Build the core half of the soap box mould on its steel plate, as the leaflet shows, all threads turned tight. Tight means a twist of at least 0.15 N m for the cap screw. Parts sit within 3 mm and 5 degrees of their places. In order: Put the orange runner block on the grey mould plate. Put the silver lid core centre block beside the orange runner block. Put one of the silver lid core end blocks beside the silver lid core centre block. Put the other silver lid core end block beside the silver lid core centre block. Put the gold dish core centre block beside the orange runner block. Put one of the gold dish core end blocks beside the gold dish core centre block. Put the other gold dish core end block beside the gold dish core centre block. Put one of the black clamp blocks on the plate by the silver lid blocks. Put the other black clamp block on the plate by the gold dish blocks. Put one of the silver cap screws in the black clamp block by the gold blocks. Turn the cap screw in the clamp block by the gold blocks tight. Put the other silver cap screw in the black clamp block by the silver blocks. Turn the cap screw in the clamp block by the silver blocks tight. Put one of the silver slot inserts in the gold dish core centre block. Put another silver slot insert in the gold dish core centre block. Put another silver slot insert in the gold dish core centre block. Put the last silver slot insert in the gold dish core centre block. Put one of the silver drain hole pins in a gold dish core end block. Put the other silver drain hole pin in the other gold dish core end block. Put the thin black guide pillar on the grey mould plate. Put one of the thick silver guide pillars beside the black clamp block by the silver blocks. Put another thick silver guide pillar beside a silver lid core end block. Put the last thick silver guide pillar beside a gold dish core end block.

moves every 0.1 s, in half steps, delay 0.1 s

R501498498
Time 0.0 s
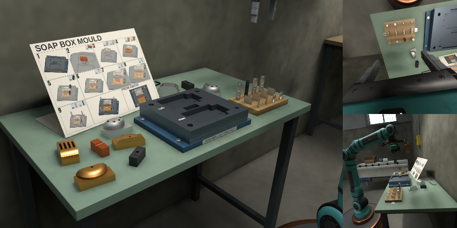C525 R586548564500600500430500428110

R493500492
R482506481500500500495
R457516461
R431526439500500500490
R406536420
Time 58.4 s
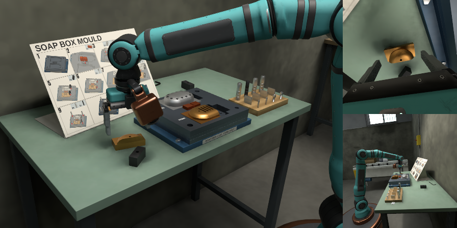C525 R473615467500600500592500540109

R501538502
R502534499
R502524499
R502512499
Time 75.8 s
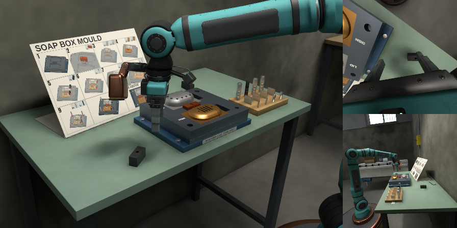C525 R492604456500600501487501401087

R450554453500526500500
R475552474500514500497
R490542488
R499528496
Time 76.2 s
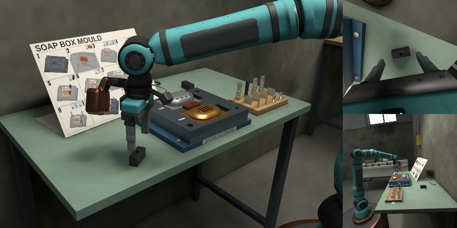C525 R482612446501600501470501405084

hold
hold
hold
hold
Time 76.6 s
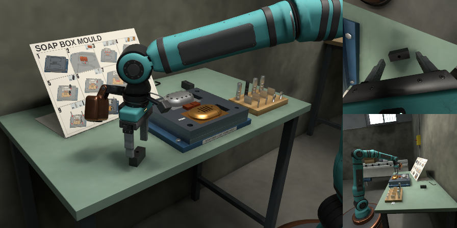C525 R481616445500600500469500405084

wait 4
R504496501
hold
hold
R502498501
hold
hold
R502510501
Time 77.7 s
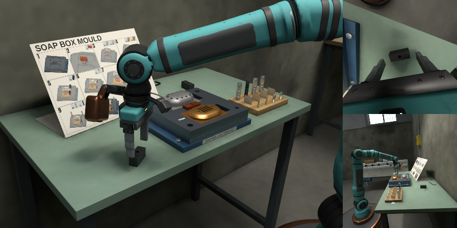C525 R481616445500600500469500405084

R503522503
R501530504
R501528502
hold
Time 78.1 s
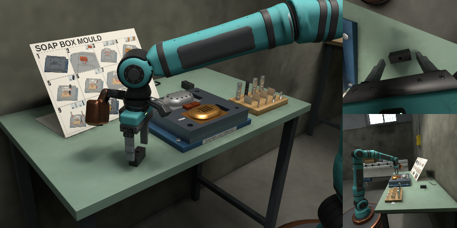C525 R481620446501600500469500405084

R502506499501500502460
R504500501501500502460
R504498501501500502460
R502498501500500500490
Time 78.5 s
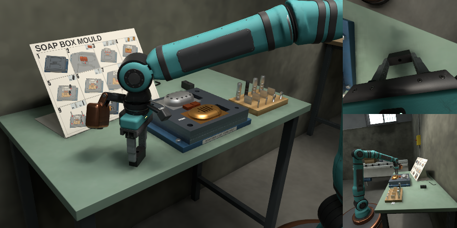C525 R481621446500600501469500405060

R502496499500500500490
R502482501500500500490
R506462505
R516434524500492500500
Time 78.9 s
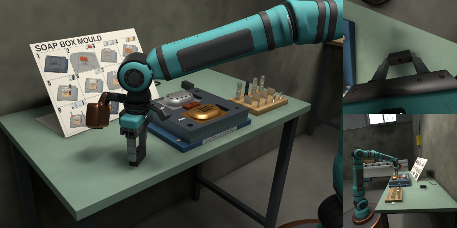C525 R481621446500600501469501405060

R530412549500482500500
R546404582500472500500
R560406607500462500500
R570416625500456500500
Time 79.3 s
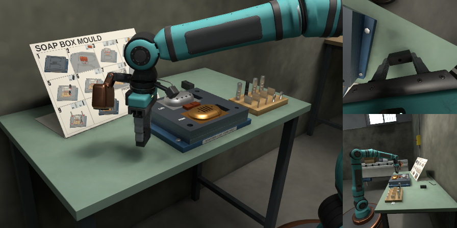C525 R486608455500600500479500402060

R574426634500454500500
R575432636500452500500
R578434637500452500500
R578434637502452499500
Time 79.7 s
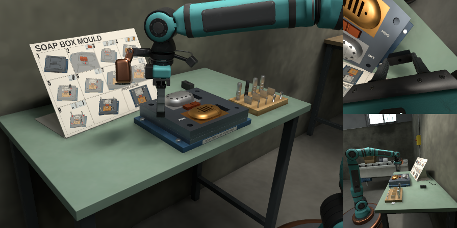C525 R498596476500600500505500400060

R578432637502452499500
R578434637502452499500
R576438638502452499500
R576448638502452499500
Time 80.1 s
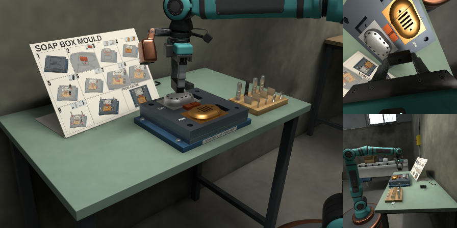C525 R510586499500600500532500405060

R575464636502452499500
R570496627502456499500
R562530613502460499500
R546568582501472498500
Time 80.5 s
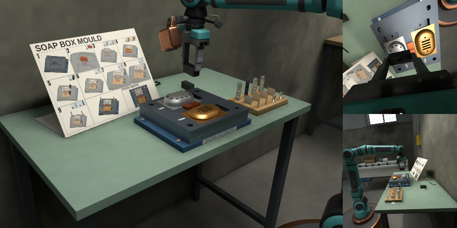C525 R521581521499600500556500417060

R528592552499482498500
R513596523
R507586508500496500500
R504562501
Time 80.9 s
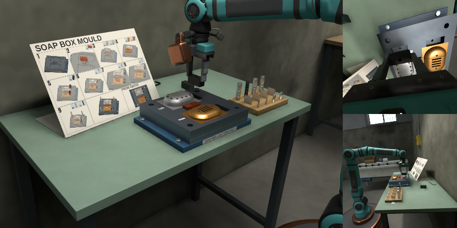C525 R526596530500600500564500423060

R502540499
R502520499
hold
hold
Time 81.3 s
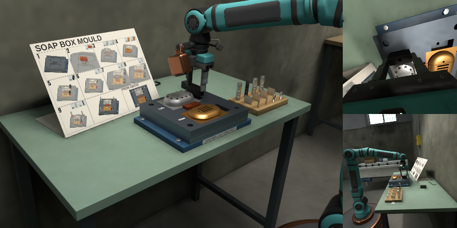C525 R526603530500600500565500424060

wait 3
R499496498
R499496496
hold
hold
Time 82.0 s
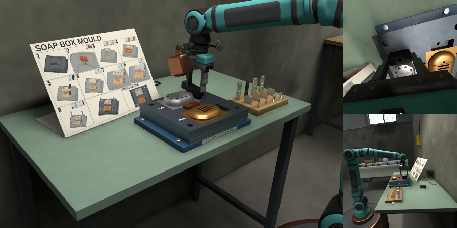C525 R526603529500600500565500424060

hold
R502498499
R500500500
R500506500
R502512499
R502520499
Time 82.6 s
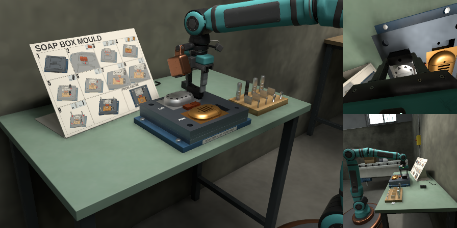C525 R526604529500600500565500424060

R502526499
R501526498
R501522498
R501512498
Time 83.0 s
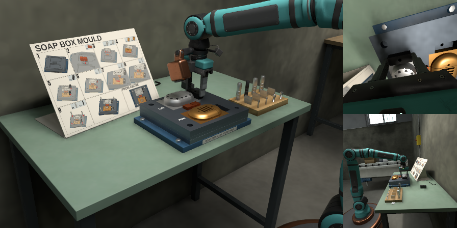C525 R526608530500600500565500424060

R502504499
hold
hold
R502500499500500500512
